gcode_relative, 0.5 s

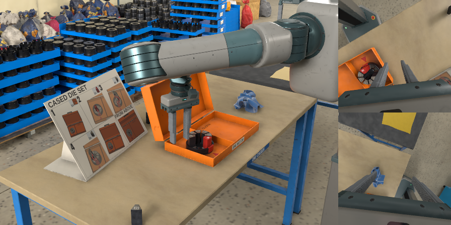R 469 -499 1160, 0 0 -100, -94 -35 0, 128. L 380 353 923, 1 0 -100, 16 99 0, 46. Base. Camera -526 1278 1589, 66 -63 -40, -69 -72 0

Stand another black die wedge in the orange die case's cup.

T2 G91 G1 X-53.5 Y121.0 Z-3.7 A-0.1 B-0.1 C26.8 S49.9
